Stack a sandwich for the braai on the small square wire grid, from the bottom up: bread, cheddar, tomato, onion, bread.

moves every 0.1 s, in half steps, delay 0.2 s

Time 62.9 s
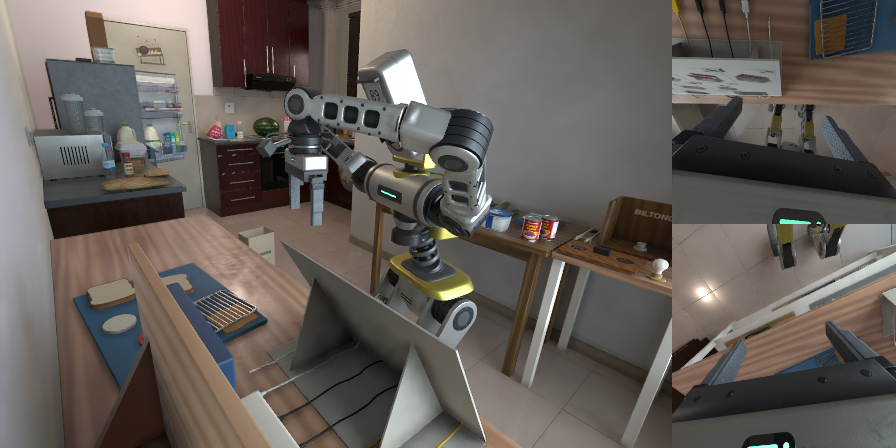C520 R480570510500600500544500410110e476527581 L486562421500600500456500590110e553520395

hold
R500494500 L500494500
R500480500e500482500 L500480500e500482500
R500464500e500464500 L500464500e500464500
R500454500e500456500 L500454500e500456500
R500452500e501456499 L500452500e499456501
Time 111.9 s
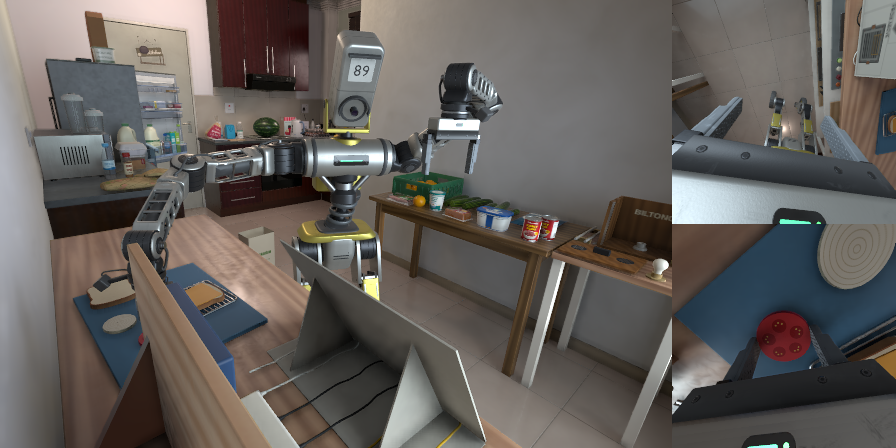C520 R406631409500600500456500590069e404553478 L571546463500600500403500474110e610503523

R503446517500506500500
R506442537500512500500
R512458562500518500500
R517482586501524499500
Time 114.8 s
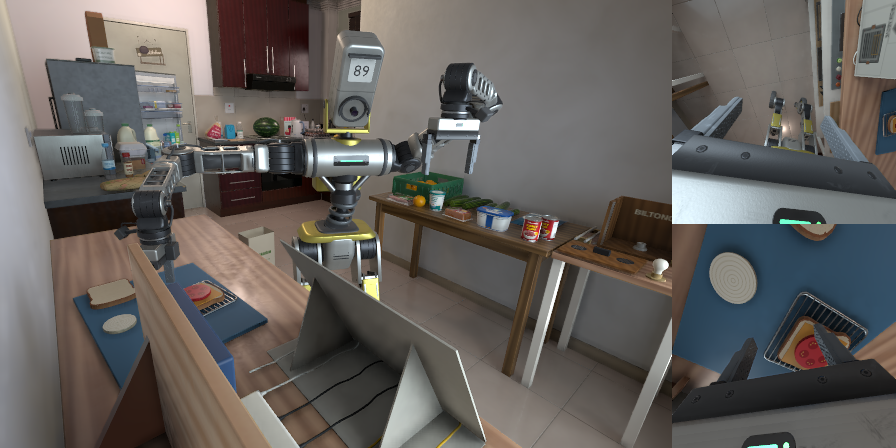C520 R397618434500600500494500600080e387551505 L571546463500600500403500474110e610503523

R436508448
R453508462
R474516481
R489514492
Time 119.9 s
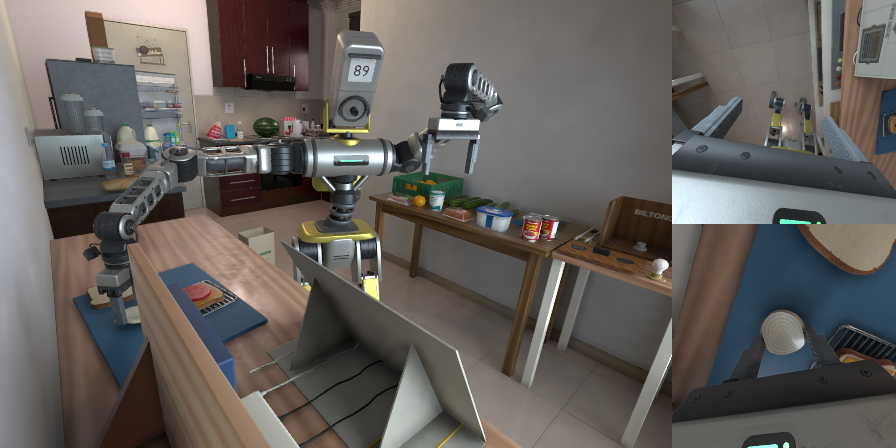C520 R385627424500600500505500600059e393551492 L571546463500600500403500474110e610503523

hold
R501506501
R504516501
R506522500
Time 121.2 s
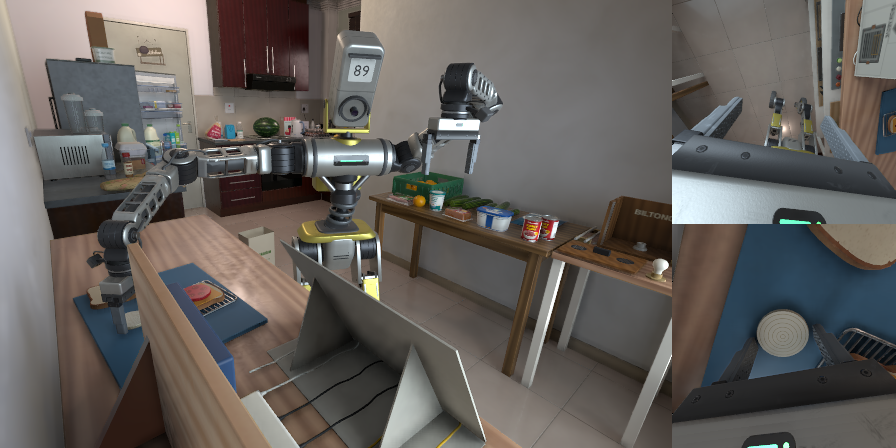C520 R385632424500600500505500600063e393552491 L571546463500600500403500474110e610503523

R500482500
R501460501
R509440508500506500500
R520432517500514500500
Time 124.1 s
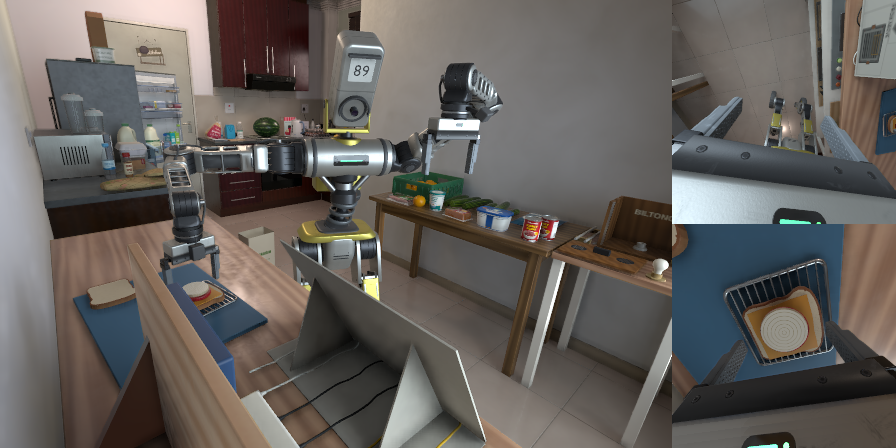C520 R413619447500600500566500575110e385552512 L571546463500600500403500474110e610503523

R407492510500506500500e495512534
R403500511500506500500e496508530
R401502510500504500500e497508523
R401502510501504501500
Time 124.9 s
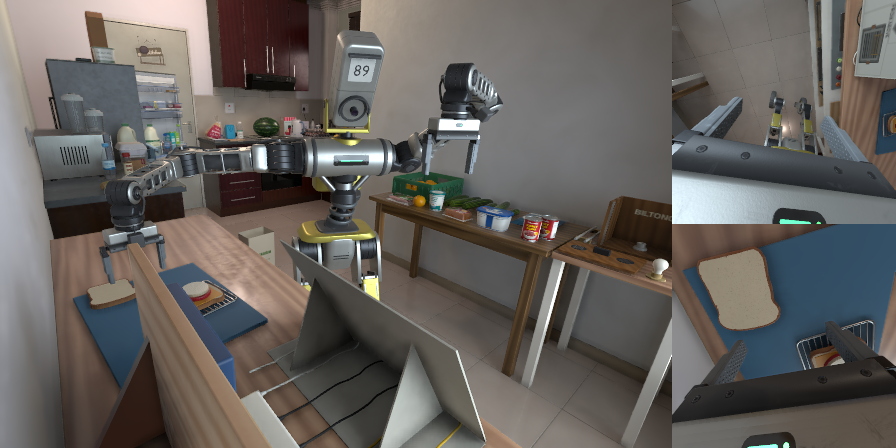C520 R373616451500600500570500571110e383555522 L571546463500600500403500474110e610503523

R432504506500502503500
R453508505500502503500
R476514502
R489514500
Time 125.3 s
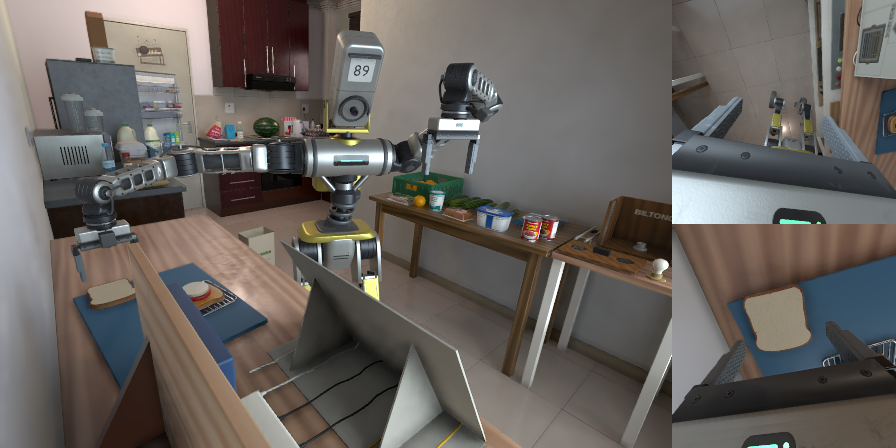C520 R356616453500600500572500569110e383554520 L571546463500600500403500474110e610503523

R494508500
hold
R500502500
hold
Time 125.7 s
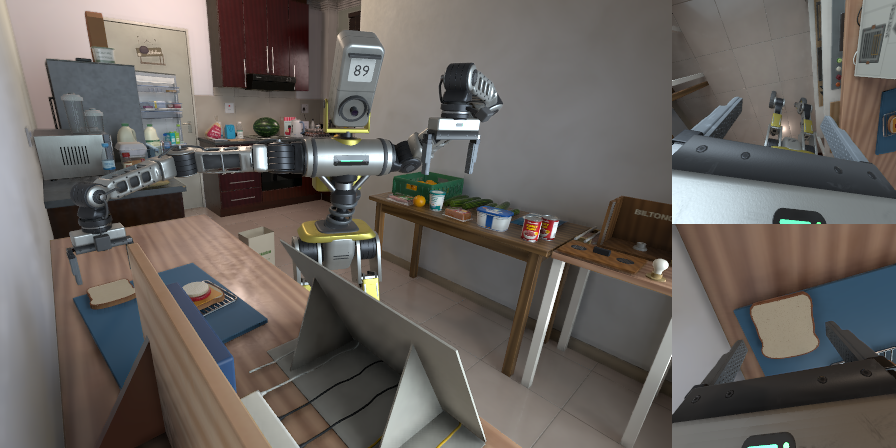C520 R354619454500600501573500569110e383553518 L571546463500600500403500474110e610503523

hold
hold
R507520493
R513540487
R510548490
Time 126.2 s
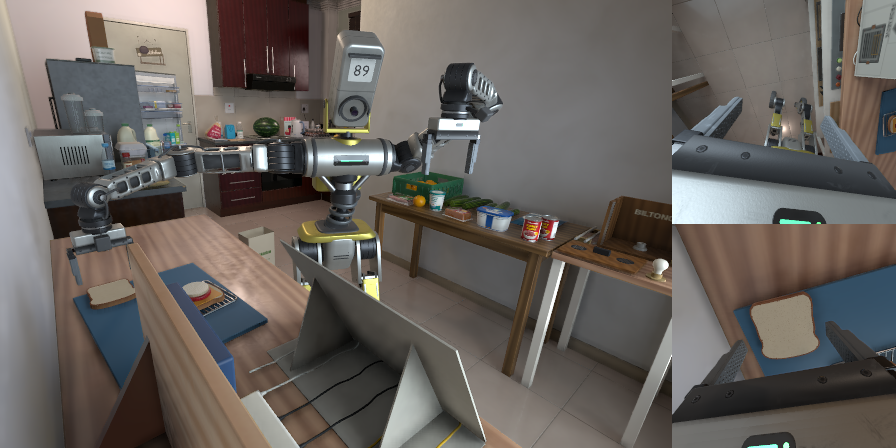C520 R354619454500600500573500569110e383553518 L571546463500600500403500474110e610503523

R504546496
R503534500499500499500
R501522499
R500510500
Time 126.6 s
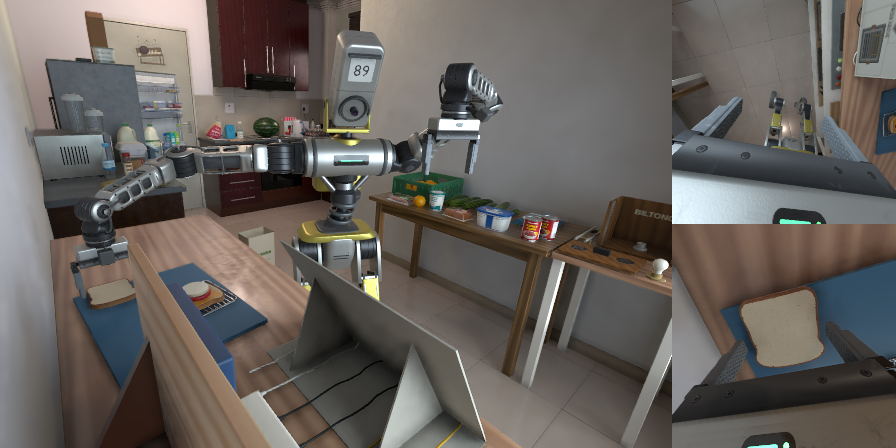C520 R356628452500600501573500569110e384553514 L571546463500600500403500474110e610503523

hold
hold
hold
R501500499500500500482
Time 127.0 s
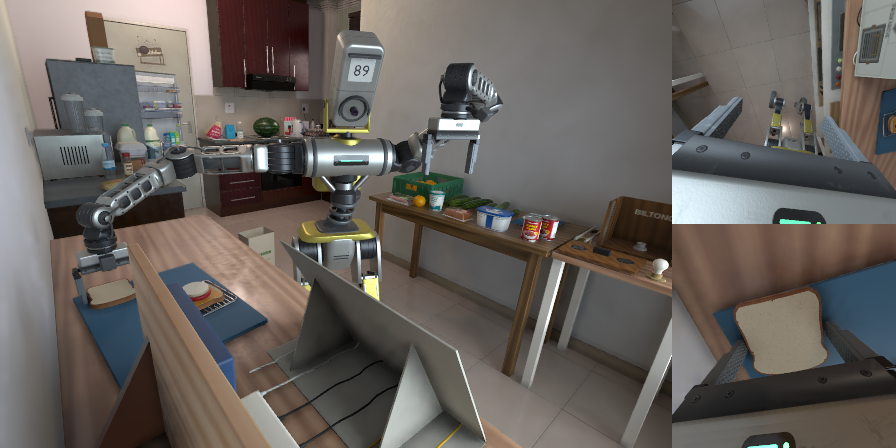C520 R356631452500600500573500569110e384553514 L571546463500600500403500474110e610503523

hold
R500500500
hold
R499500501500496500500
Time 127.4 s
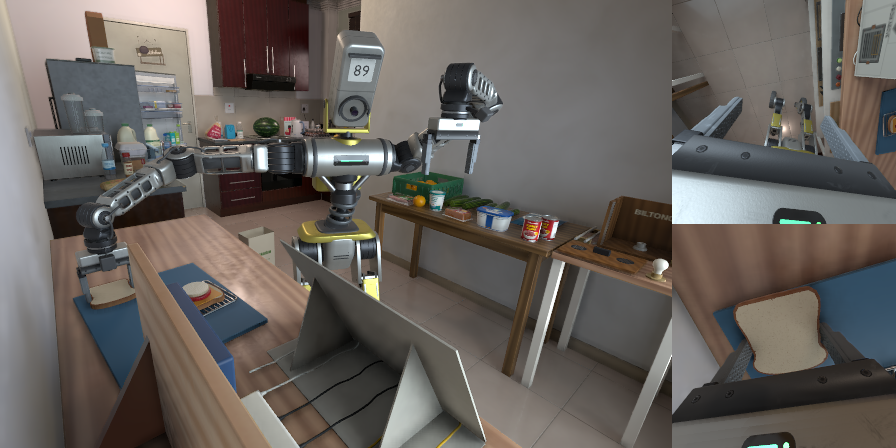C520 R356631452500600500573500569092e384553513 L571546463500600500403500474110e610503523

R500500503500488500500
R500500506500476500500
R500500508500464500500e500508514
R500500511500456500500
R500500511500454500500
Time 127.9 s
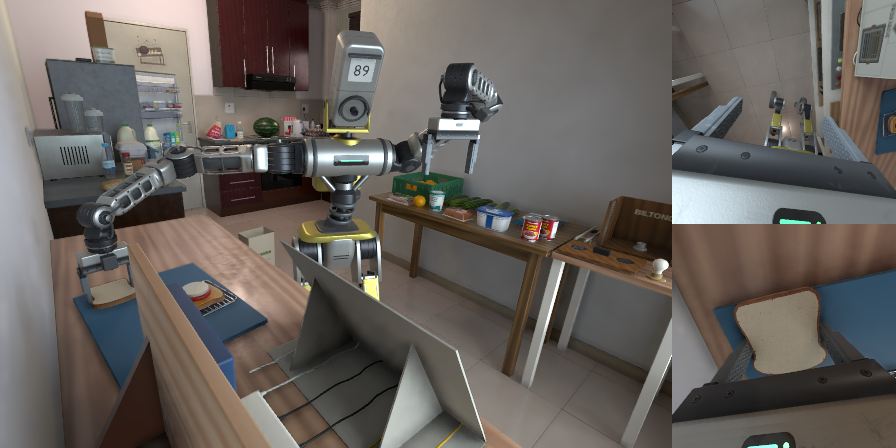C520 R356631452500600500566500575092e384553514 L571546463500600500403500474110e610503523

R499500510500454500500
R499500510500454500500
R500500511500454500500
R500500511500454500500
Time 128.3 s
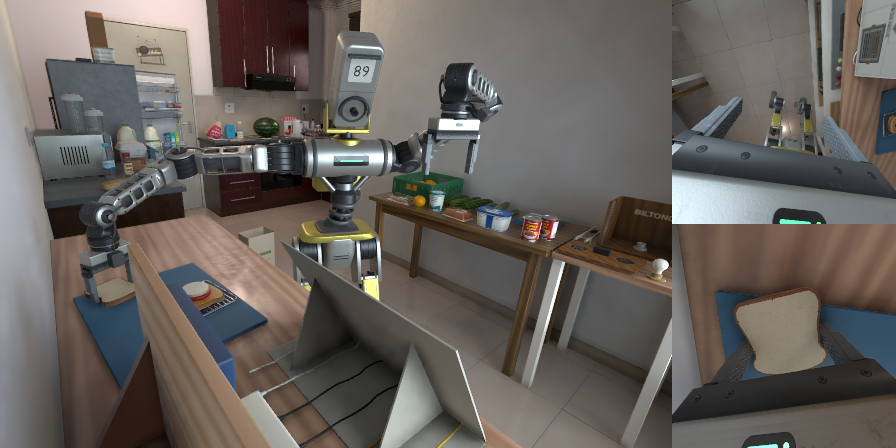C520 R356631454500600500537500593092e384554517 L571546463500600500403500474110e610503523

R499500510500454500500
R497500511500454500500
R500500511500454500500e500508517
R500500511500454500500
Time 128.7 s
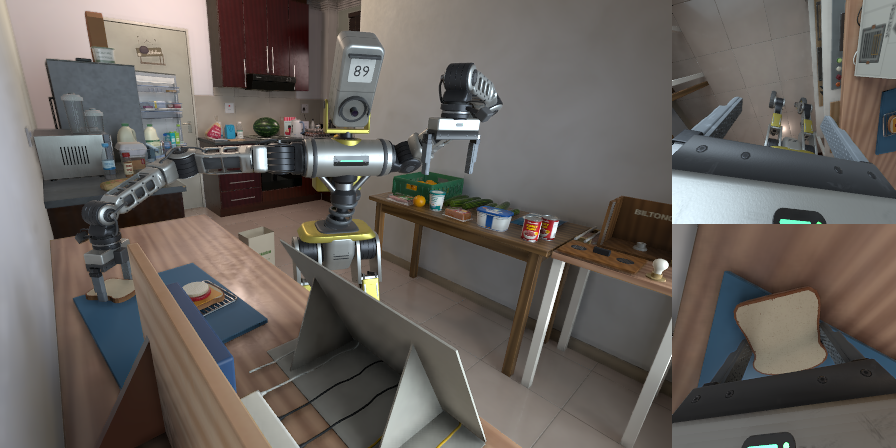C520 R356631457500600500502500600092e383554519 L571546463500600500403500474110e610503523

R499500510500454500500
R499502510500454500500
R500500508500460500500
R502498507500470500500
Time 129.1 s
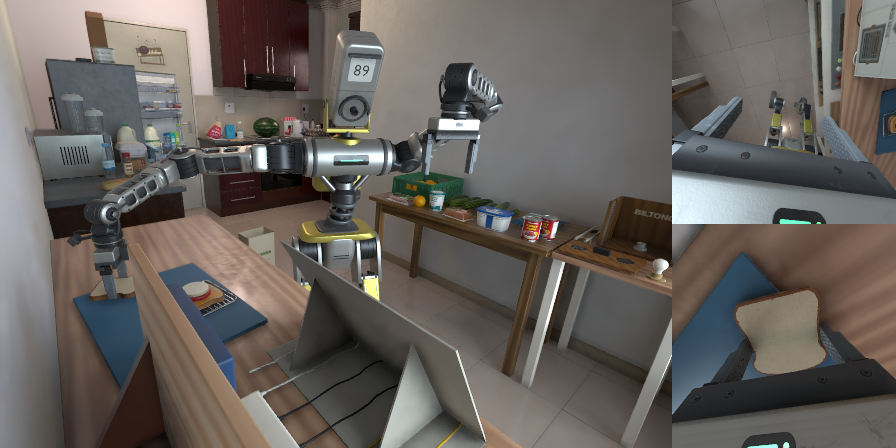C520 R355631459500600500468500595092e383555522 L571546463500600500403500474110e610503523

R500498506500482500500
hold
hold
hold
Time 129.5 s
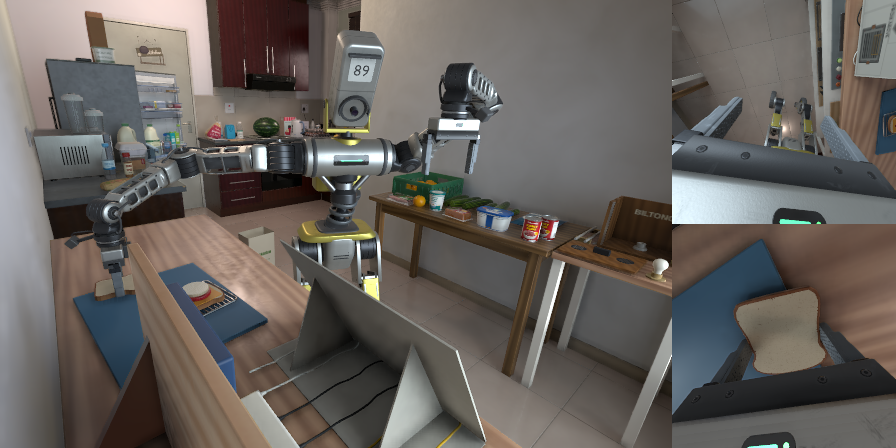C520 R356631461500600500447500585092e383555524 L571546463500600500403500474110e610503523

R500500500500500500515
hold
hold
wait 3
R500496500493500496500
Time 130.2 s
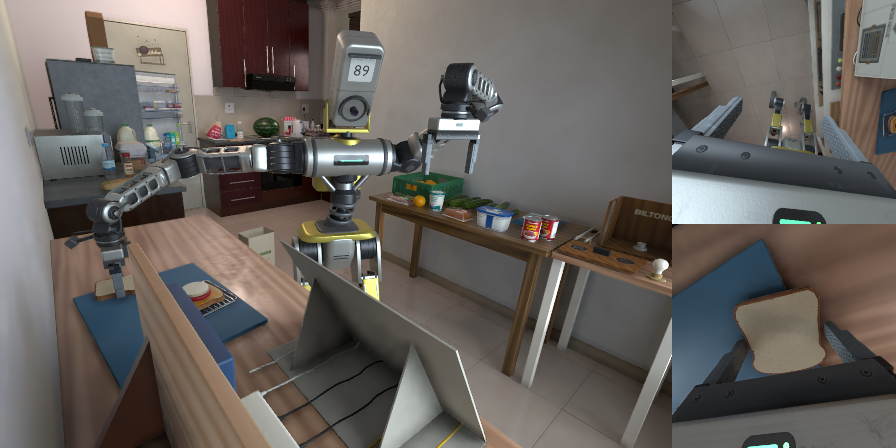C520 R356631461500600500446500584107e383555524 L571546463500600500403500474110e610503523

R499486501480500489500
R493478510470500482500e499522555
R485480524466500478500e505536566
R481484531466500478500
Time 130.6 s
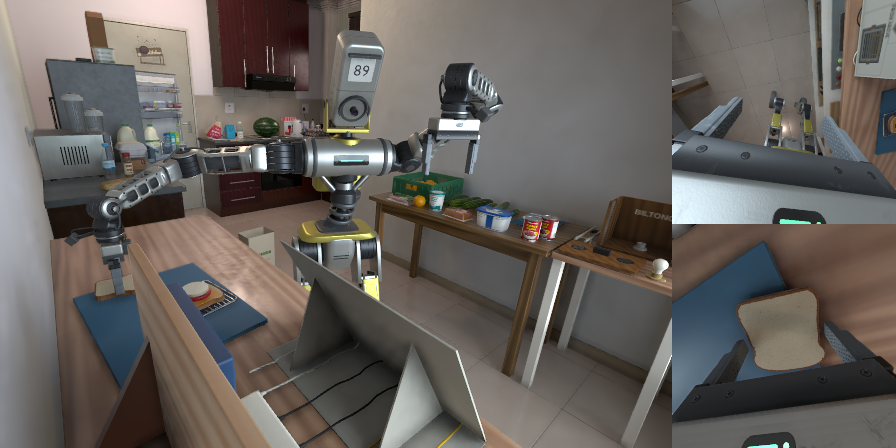C520 R355629461506599490446511584107e383556528 L571546463500600500403500474110e610503523

R483488528470500479500
R488492519480500486500
R493496507491500494500
hold
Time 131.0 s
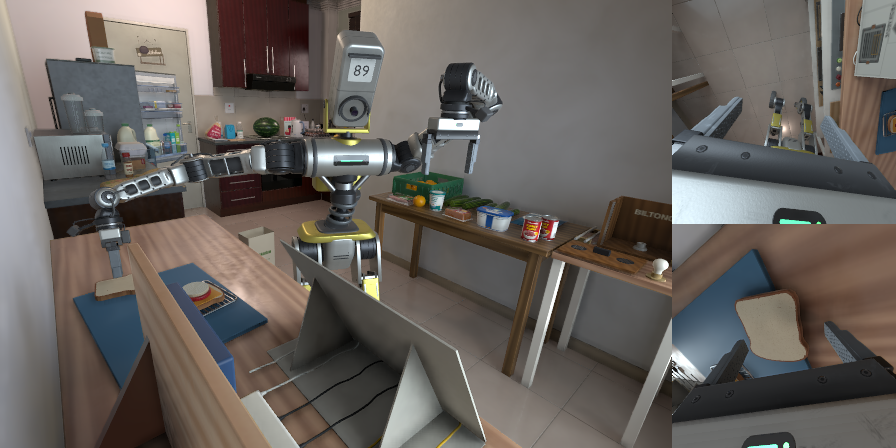C520 R352626467521592467451539578107e384563540 L571546464500600500403500474110e610503523

hold
R500514500500500500460
R501528499500500500460
R503528494500502500460
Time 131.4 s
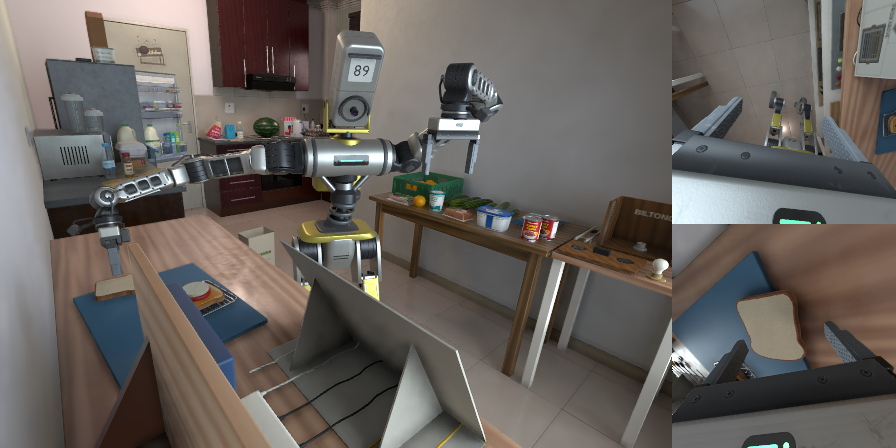C520 R351626468522591466451541577107e384564541 L571546463500600500403500474110e610503523

R506520491500502500483
R510510484
R514502480
R512494481500498500500
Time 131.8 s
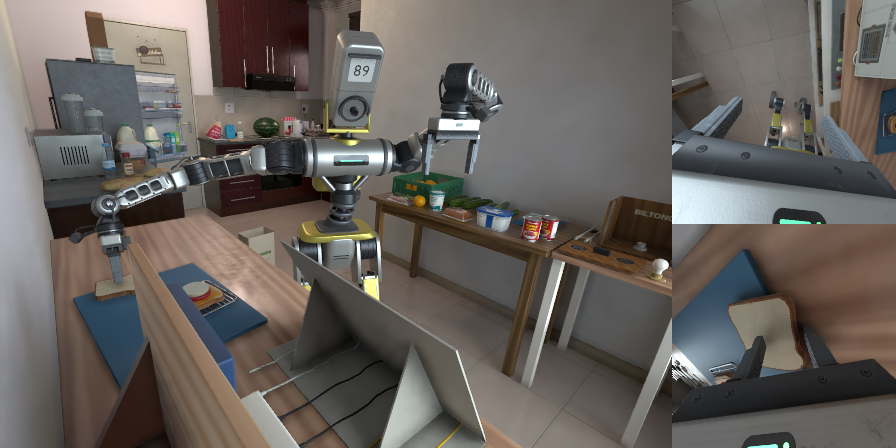C520 R352631466522591465452541577054e384565540 L571546463500600500403500474110e610503523

R506486491
R503472494494500497500
R504468496490500493500
R503478497
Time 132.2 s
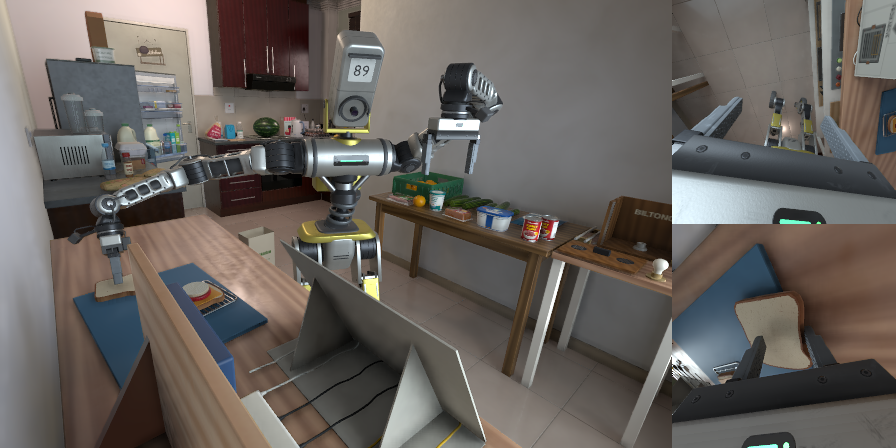C520 R354629463522591465451541577054e384564539 L571546463500600500403500474110e610503523

hold
hold
hold
R503488497491500494463e504514507
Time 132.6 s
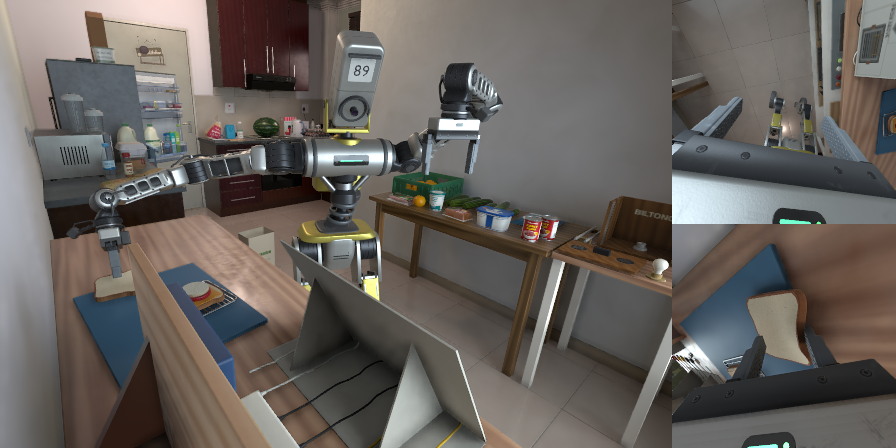C520 R354625463525589462452546575054e384564540 L571546463500600500403500474110e610503523

R504476493484500490500
R503482497
hold
hold
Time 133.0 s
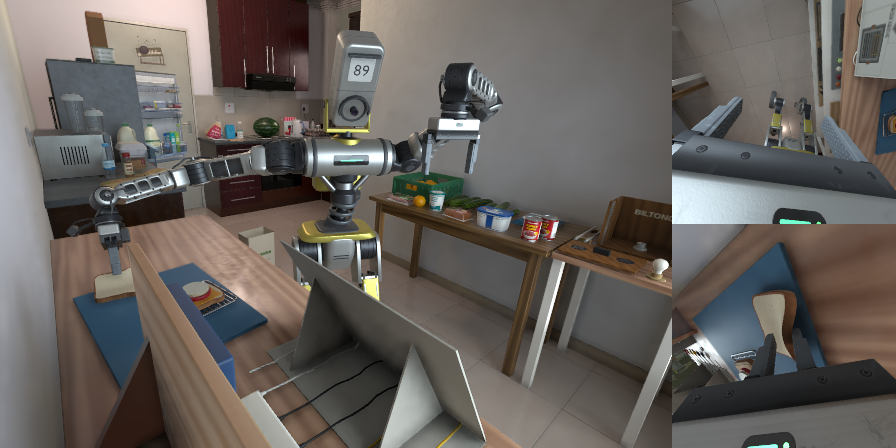C520 R355622462528585456454553572017e385566541 L571546464500600500403500474110e610503523

hold
hold
hold
R500500500499500499497
R500500500499500499496
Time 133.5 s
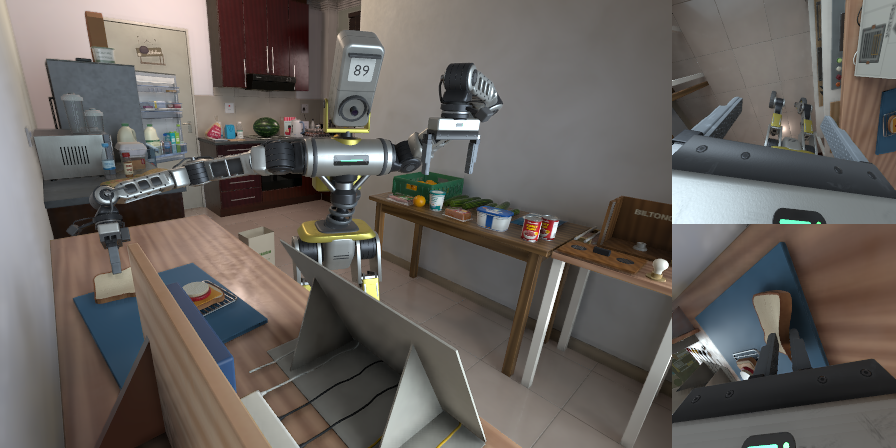C520 R355622462528585456454553572017e385566541 L571546463500600500403500474110e610503523

hold
R500500500500500500497
hold
hold
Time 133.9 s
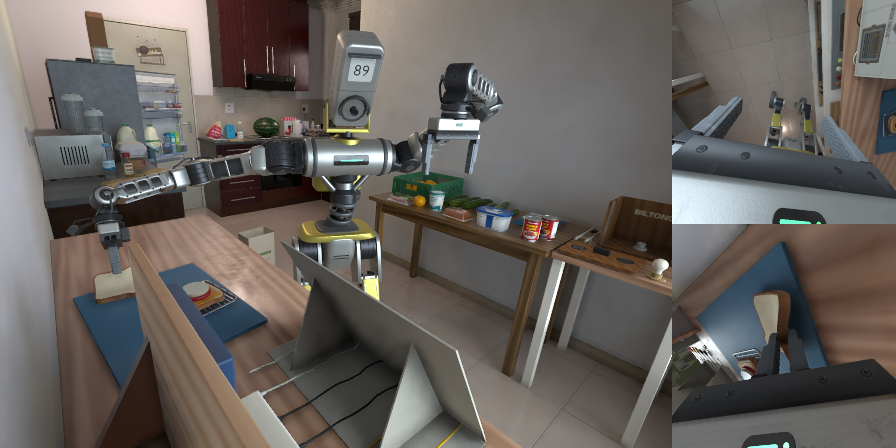C520 R355622462529585455455553572010e385566542 L571546463500600500403500474110e610503523

R503488494503500503500
R508466486504500504500
R515442479507500504500
R517422474507498504500e493474485
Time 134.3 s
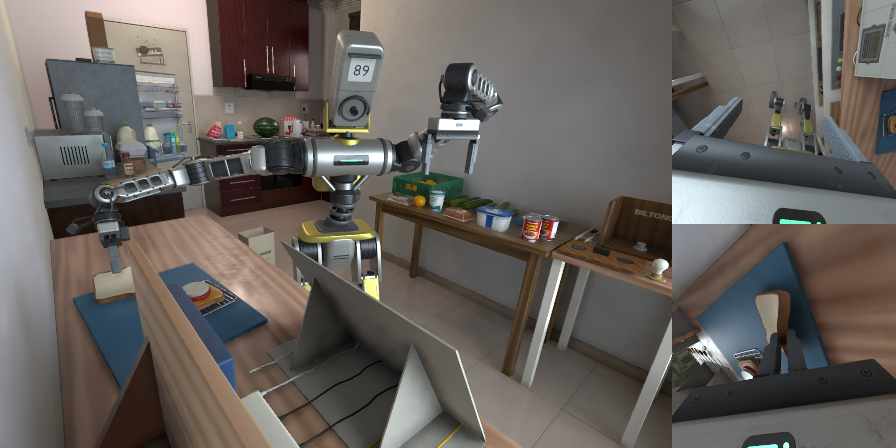C520 R355620461528586456454552572010e385565541 L571546463500600500403500474110e610503523

R528416471504494504497e494480483
R545424474501490501500e496484487
R566446475500488500500e499492496
R585474479500486500500e500500503
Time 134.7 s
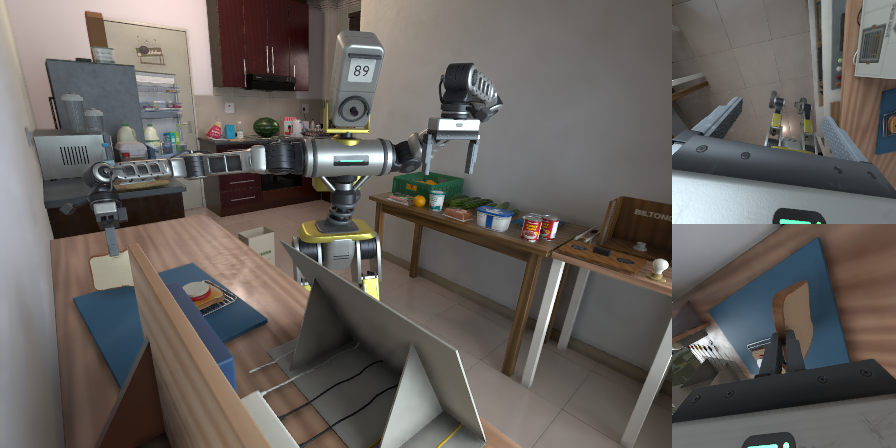C520 R361603455526588460451548573004e383560539 L571546463500600500403500474110e610503523

R596492479499486499500e500502503
R600498480500486497500
R600498480500484497500
R600498480500484500500
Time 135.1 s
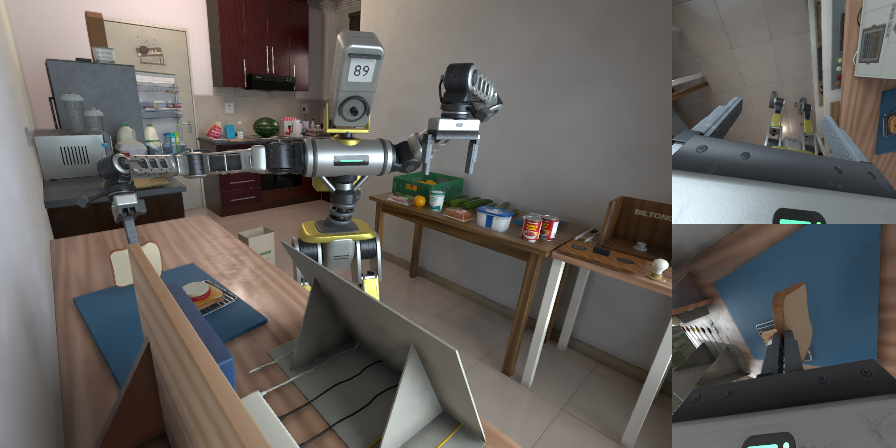C520 R379598451530588463444548567004e383559539 L571546463500600500403500474110e610503523

R599500482500486500500e498500482
R599498482500486500500e498500473
R593496482499486499500e498494467
R583498483499486499500e498490467
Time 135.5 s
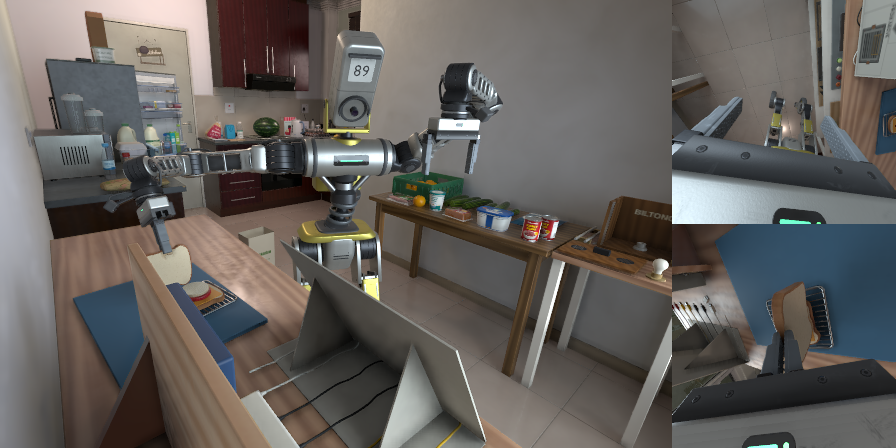C520 R401598446534588467436547561004e383558537 L571546463500600500403500474110e610503523

R565500488500490500500e500492469
R544500490500494500500
R525498494
hold
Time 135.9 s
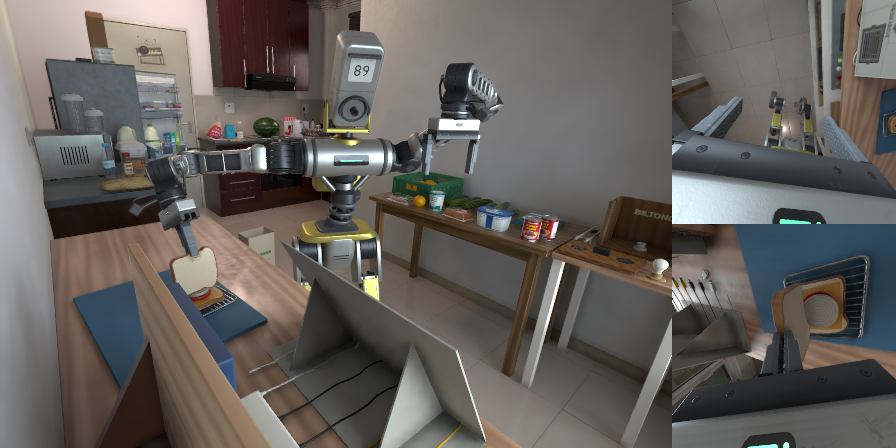C520 R418597443537588470431547555004e383557530 L571546463500600500403500474110e610503523

hold
hold
hold
hold
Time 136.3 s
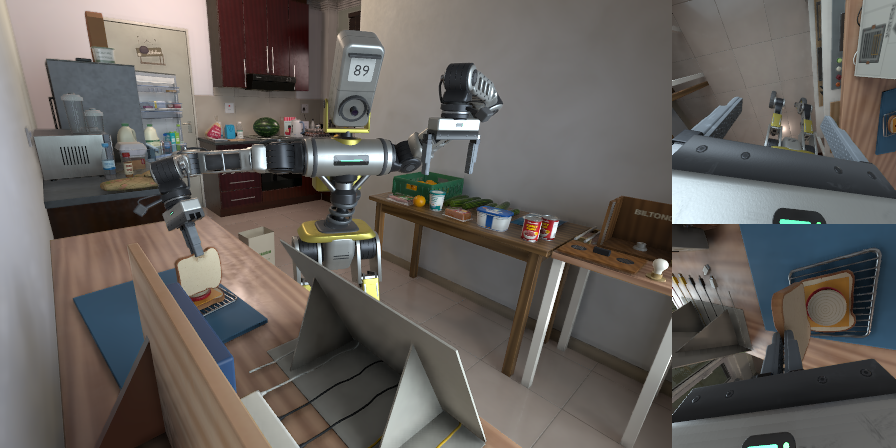C520 R420597443537588470431548555004e383556529 L571546463500600500403500474110e610503523

hold
hold
hold
hold
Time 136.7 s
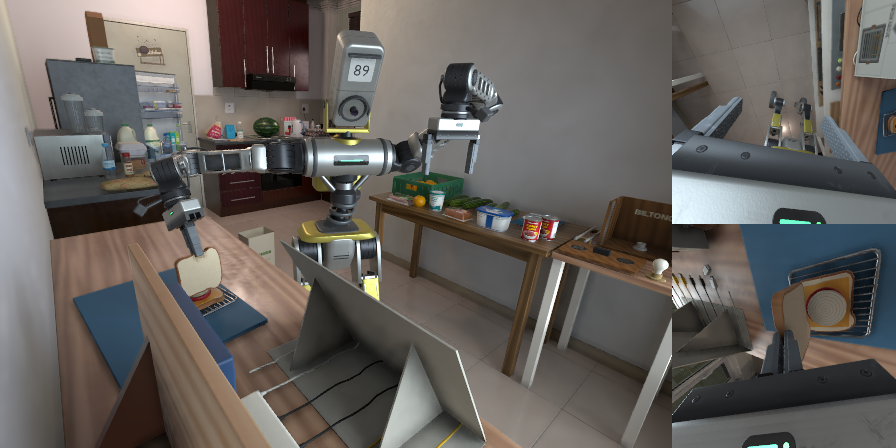C520 R420597442537588470431548555004e383556529 L571546463500600500403500474110e610503523

hold
hold
hold
R500530500500498497500
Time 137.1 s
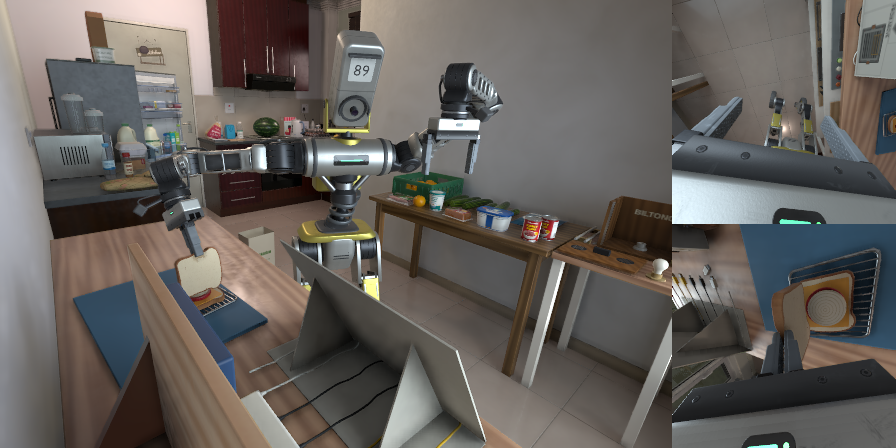C520 R420597442537588470431548555004e383556529 L571546463500600500403500474110e610503523

R497554503497498494500
R483546512494500492500
R471524522491500492500
R469516526491500489500
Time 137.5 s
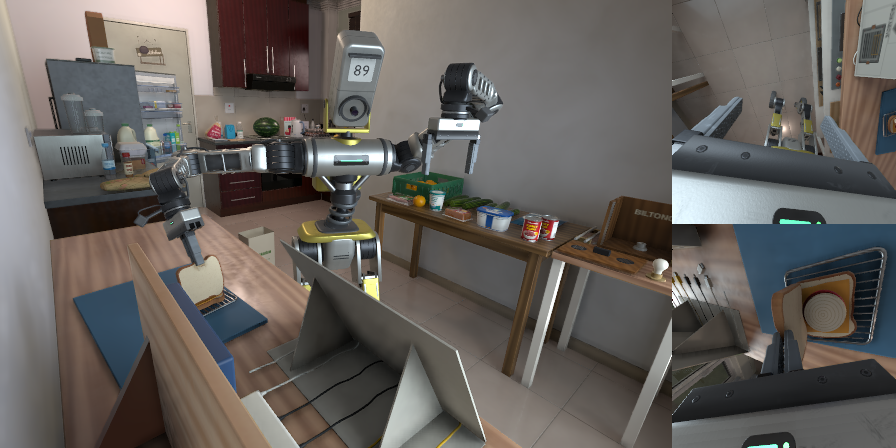C520 R419604443540586470432550553004e383556530 L571546463500600500403500474110e610503523

R471516524491500489500e506522542
R472520520491500489500e508524538
R473522519493500490500
R478524517494500492500
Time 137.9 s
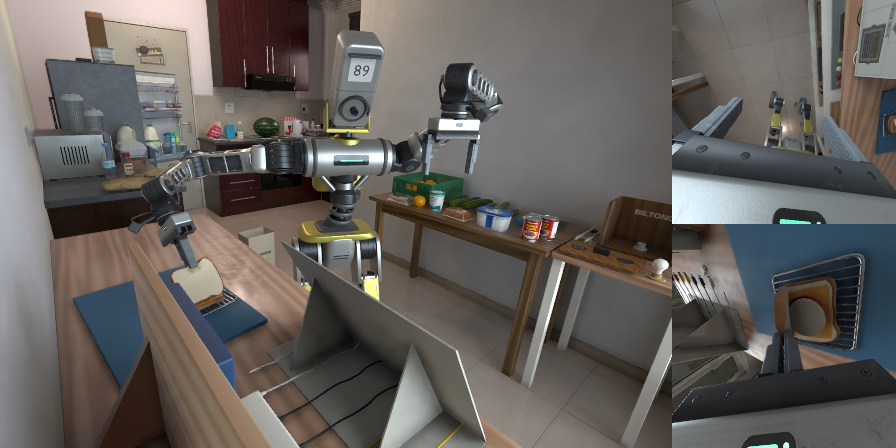C520 R413608448547581464436559550004e383560539 L571546463500600500403500474110e610503523

R482528516496500496500
R486532511
R489530509
R493518504
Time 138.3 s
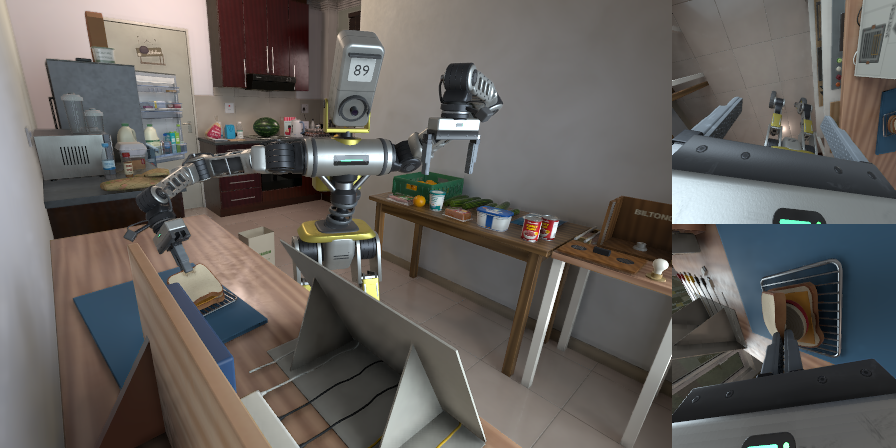C520 R408614452551577461439564547004e385563545 L571546463500600500403500474110e610503523

hold
R500502500
hold
R500500500500500500528
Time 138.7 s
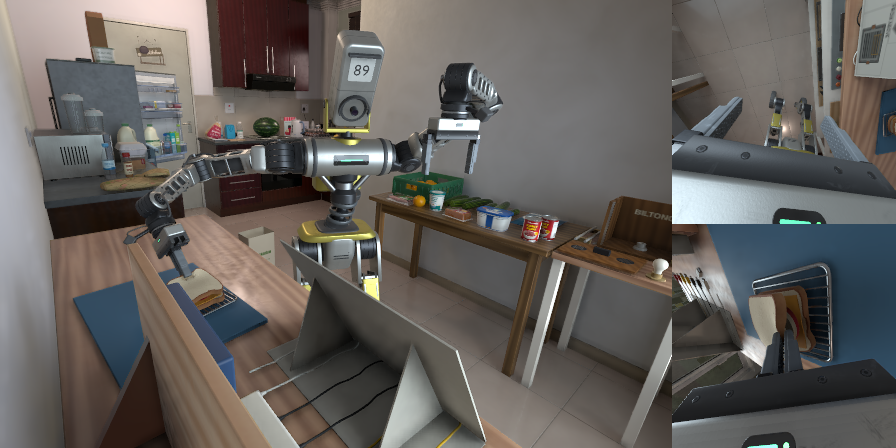C520 R407617453551577461439564547004e385563545 L571546463500600500403500474110e610503523

hold
hold
hold
R499500501
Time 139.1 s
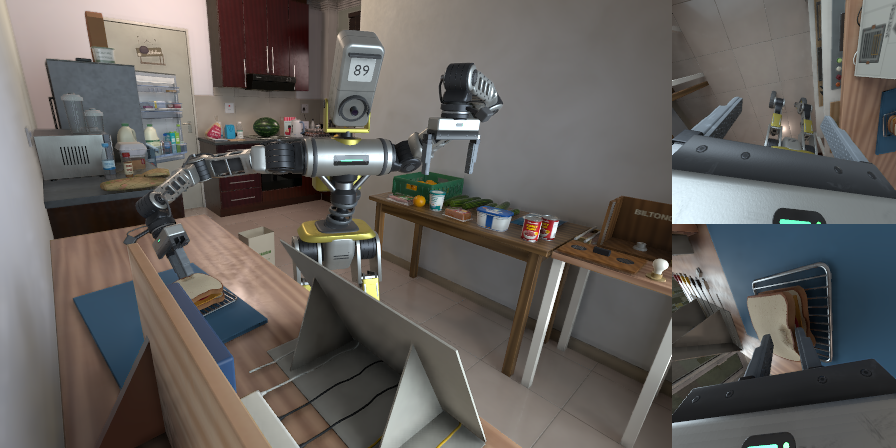C520 R407617453551577461439564547032e385563545 L571546463500600500403500474110e610503523

R490498507
R485492513501500501500
R483480514509500508500e500496506
R485470510514500517500e496482496
